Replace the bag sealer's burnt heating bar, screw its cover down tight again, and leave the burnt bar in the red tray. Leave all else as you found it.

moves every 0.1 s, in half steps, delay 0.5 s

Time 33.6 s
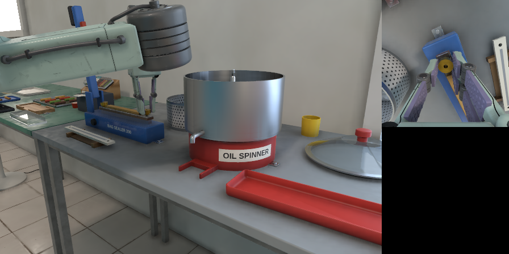C517 R466548461500600500415500447022e487501374

R499500498500386500500
R499500498500388500500e501514502
R500498500500386500500e500502500
R500496500500386500500e497478497
R500492500500386500500
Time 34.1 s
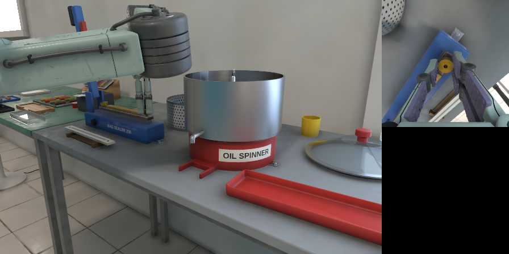C517 R466548461500600500502500400022e487502375

R500490500500396500500e500500500
R500496500500432500500
R500498500500474500500
hold
hold
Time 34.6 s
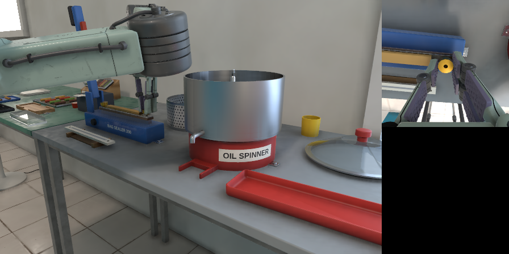C517 R466548461500600500588500452022e487502375

R500492500
R500482500
R500472500
R500468497500502500500
R500470482500510500500
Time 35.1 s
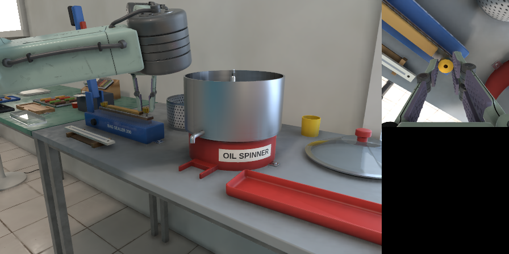C517 R466547461500600500600500500022e487502375

R502478462500520500500e501484465
R502490432500536500500e502486435
R501500409498548501500e500486408
R504506397498554501500e490470387
R503506392498556501500e481466379
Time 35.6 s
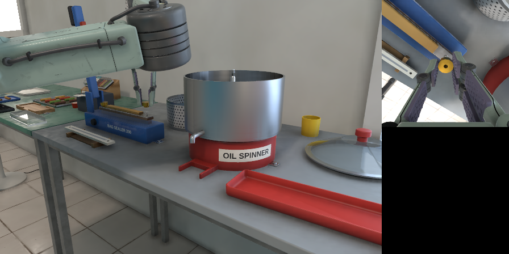C517 R466542461500600500600500499022e487500375

R501508391498558501500e473476383
R501516394498562501500e470494389
R502542414498570501500e472506406
R502570438498576501500e477514427
R501588467498572501500e489518462
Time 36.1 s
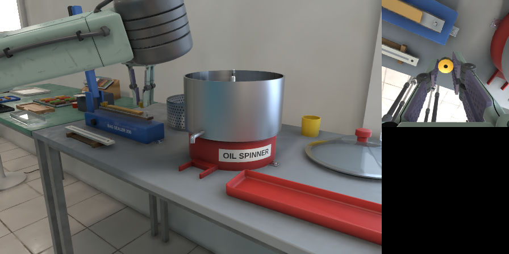C517 R466540442500600501594500465022e486495355

R500590487500562500500e502538487
R499576498500548500500e509544498
R498558501500534500500e507532502
R498536501500518500500e503514500
R500520500
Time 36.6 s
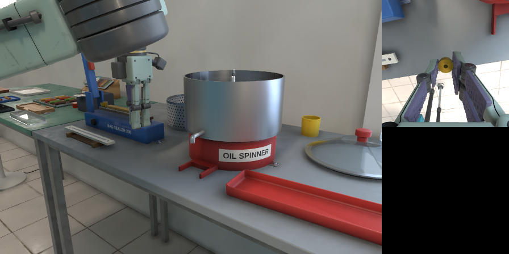C517 R467549418500600500557500418022e479494329

R500510500500502500500
hold
hold
R500502500500500500518
hold
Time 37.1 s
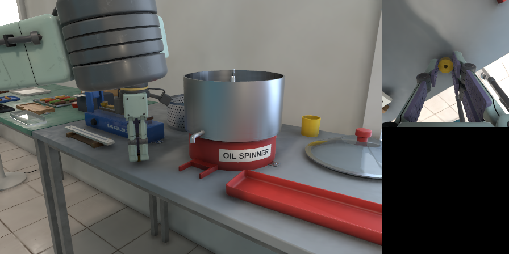C517 R467567417499600500520500402022e480502327

hold
hold
hold
hold
R500496500
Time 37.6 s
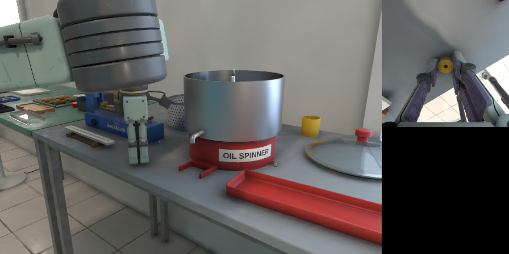C517 R467568417500600500519500402023e480502328

R500480500
R500460500
R500436500
R500418503e493456501
R495406515e497450518
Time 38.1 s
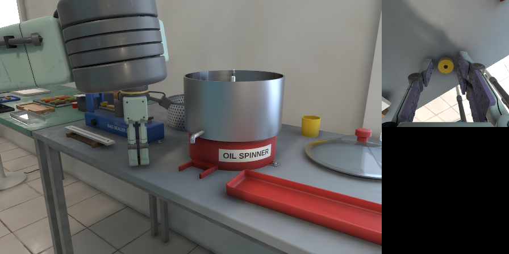C517 R467568417500600500519500402040e480502328

R486410533e504452539
R473436560500498503500e515460569
R462468585500500506500e522470597
R457490597500500506500e523480612
R457498597498500504500e517488612
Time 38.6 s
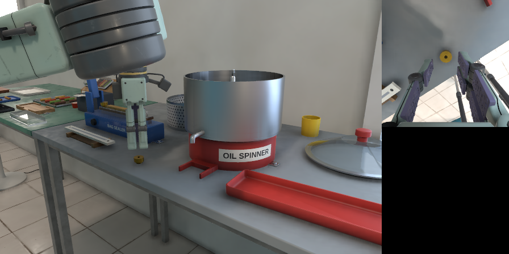C517 R467555417500600500519500402040e479496327

R457500597498500504500e508488611
R456500599501500504500e502492609
R457500597501500504500e496498606
R457500597501500504500e490502606
R456500599501500504500e484502604
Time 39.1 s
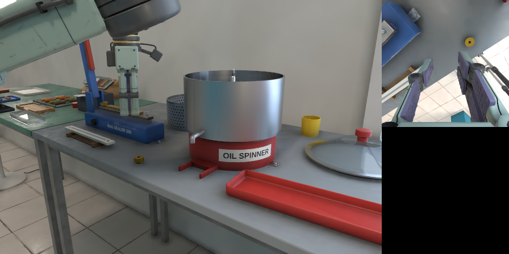C517 R459541434497600499520500402040e483487347

R457502597501502504500e478504600
R456502599501514504500e471502596
R456502593501530504500e468500585
R456504580503560503500e470492563
R463506558503588500500e483504541
